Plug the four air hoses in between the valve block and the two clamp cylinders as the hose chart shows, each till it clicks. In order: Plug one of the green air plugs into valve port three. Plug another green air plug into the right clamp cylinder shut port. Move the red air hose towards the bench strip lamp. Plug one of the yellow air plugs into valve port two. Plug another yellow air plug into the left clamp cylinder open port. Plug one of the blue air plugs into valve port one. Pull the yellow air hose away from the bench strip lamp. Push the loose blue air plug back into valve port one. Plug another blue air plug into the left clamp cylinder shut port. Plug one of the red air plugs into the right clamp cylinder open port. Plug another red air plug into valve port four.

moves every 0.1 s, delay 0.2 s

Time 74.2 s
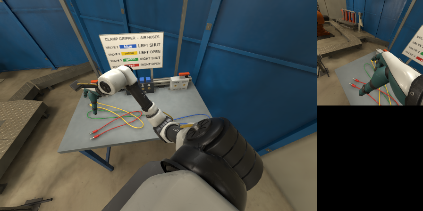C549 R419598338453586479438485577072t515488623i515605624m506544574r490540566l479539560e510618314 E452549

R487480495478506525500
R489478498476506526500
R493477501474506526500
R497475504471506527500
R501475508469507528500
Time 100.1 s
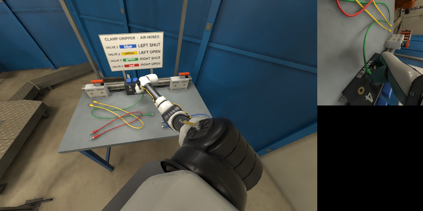C549 R469656423505575566406526478003t515535624i516560625m506545563r490543556l478542551e520610326 E452549

hold
R502496500
R503496501
R503497501
R502499502
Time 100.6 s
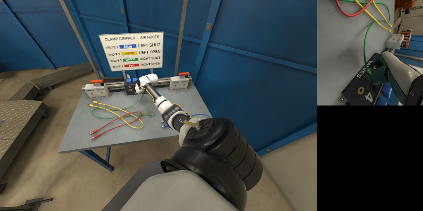C549 R469655423505575566406526477003t515535624i516560625m506545563r490543556l478542551e520610326 E452549

R501498502
R500497502
hold
hold
hold
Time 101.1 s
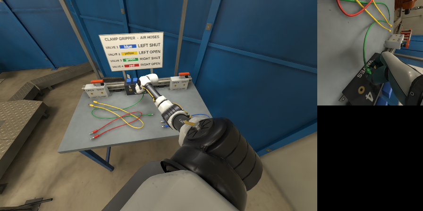C549 R469656423505575566406526477003t516535624i516560625m506545563r490543556l478542551e520610327 E452549

hold
hold
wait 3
R501497497
R500497492
R500498492
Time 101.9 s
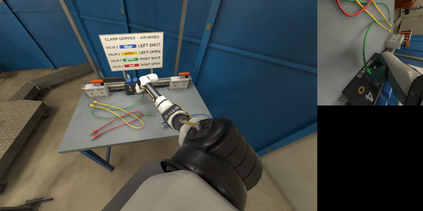C549 R469656423505575566406526477003t516535624i516560625m506545563r490543556l478542551e519610327 E452549

hold
hold
hold
hold
hold
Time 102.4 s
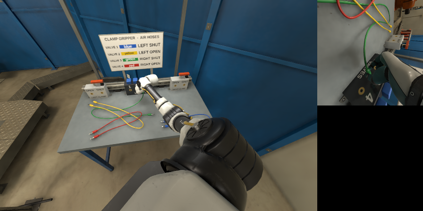C549 R469656421505574567406526478003t515535624i516560625m506545563r490543556l478542551e521611325 E452549

hold
R503497501
R504496503
R503496504500501500500
R501497503
R500498502
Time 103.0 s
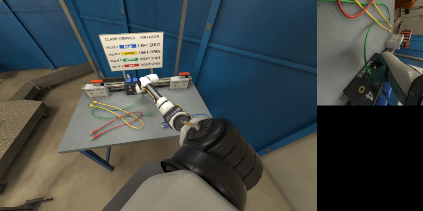C549 R470655422505575566406526478003t515535624i516560625m506545563r490543556l478542551e521611325 E452549

hold
hold
hold
hold
hold
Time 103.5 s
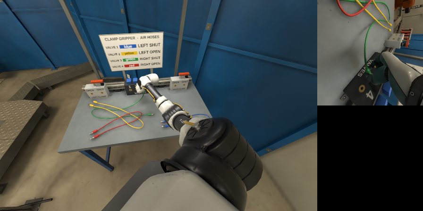C549 R470655423506575566406526478003t516535624i516560625m506545563r490543556l478542551e520610326 E452549

R499497500
R498497500
R498498501
R498499501
Rt498517494
R499497502
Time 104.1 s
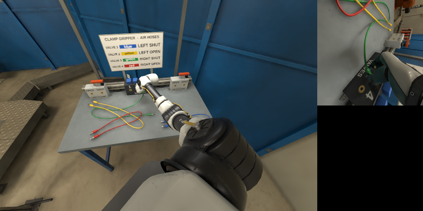C549 R470656423506575566406526479003t517535624i516560625m506545563r490543556l478542551e520610326 E452549

hold
hold
hold
R502497497
R503497493
R503498492
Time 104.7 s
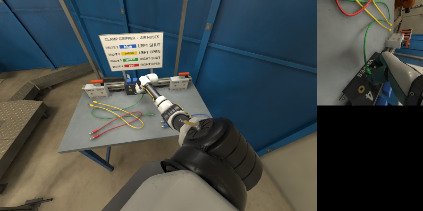C549 R469656424506575566406526478003t517535624i516560625m506545563r490543556l478542551e519610327 E452549

hold
hold
hold
hold
hold
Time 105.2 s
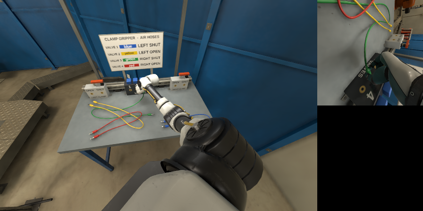C549 R470655421506575566406526479003t515535624i516560625m506545563r490543556l478542551e522611324 E452549

hold
R498501499500498500500
R497504500500496500500
R497504501
R499501502
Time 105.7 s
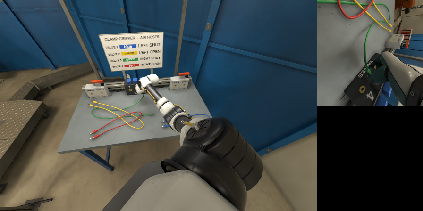C549 R470656421505575566406526478003t515535624i516560625m506545563r490543556l478542551e522611325 E452549

R499498502
R500497502
hold
hold
R500498500501500500500
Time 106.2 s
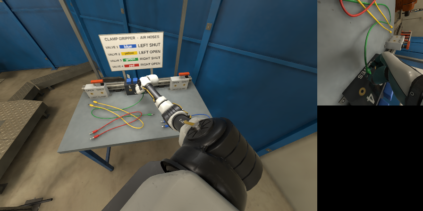C549 R469657423503575566407526475003t515535624i516560625m506545563r490543556l478542551e520610326 E452549

hold
hold
hold
R501495501
R502494501
R502495502
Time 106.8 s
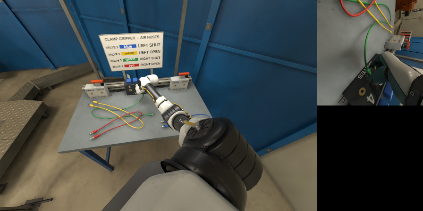C549 R469657423503575567407526475003t515535624i516560625m506545563r490543556l478542551e520610326 E452549

R501498502
hold
R501497502
hold
hold
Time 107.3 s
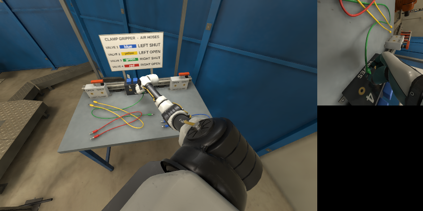C549 R469657423503575566407526475002t515535624i516560625m506545563r490543556l478542551e520610327 E452549

hold
R501499497
R501500493
R501501492
hold
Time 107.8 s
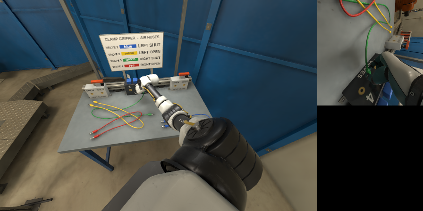C549 R469657423503574567407526475003t515535624i516560625m506545563r490543556l478542551e520610326 E452549

hold
hold
hold
hold
hold
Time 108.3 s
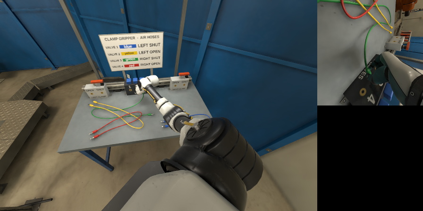C549 R470657421503574567407526476003t514535624i516560625m506545563r490543556l478542551e522611325 E452549

hold
hold
hold
Rt501517494i503483494
hold
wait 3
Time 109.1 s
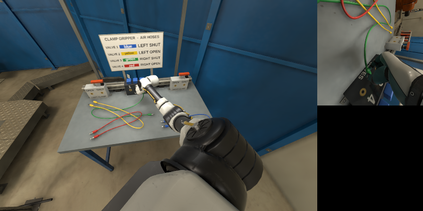C549 R470657421503574567407526476003t514535624i516561625m506545563r490543556l478542551e522611325 E452549

hold
hold
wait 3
Rt502517494i503482493
hold
hold
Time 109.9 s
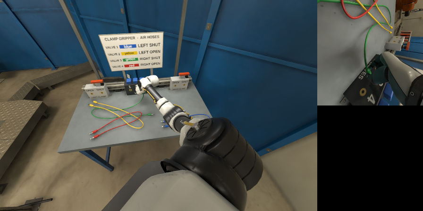C549 R470657421503574567407526476002t514536624i516561625m506545563r490543556l478542551e522611325 E452549

hold
hold
hold
hold
hold
hold
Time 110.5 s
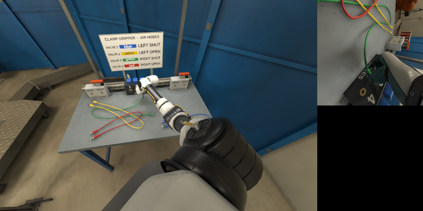C549 R470657421503574567407526476002t515535624i516561625m506545563r490543556l478542551e522611325 E452549

hold
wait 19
Rt503517494
hold
hold
hold
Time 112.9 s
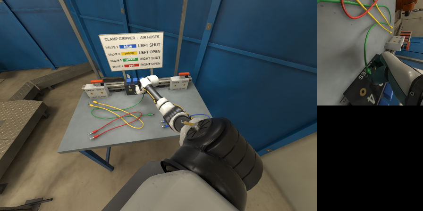C549 R470657421503574567407526475003t515535624i516561625m506545563r490543556l478542551e522611325 E452549

hold
hold
hold
hold
Rt500517494
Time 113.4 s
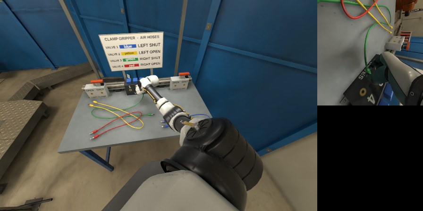C549 R470657421503574567407526475003t517535624i516560625m506545563r490543556l478542551e522611325 E452549

hold
hold
hold
hold
hold
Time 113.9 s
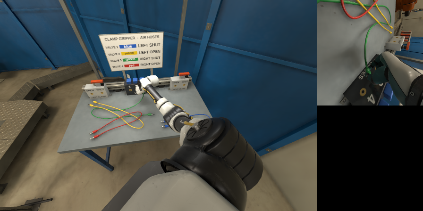C549 R470657421503574567407526475003t517535624i516560625m506545563r490543556l478542551e522611325 E452549

hold
hold
hold
hold
hold
Rt499517494
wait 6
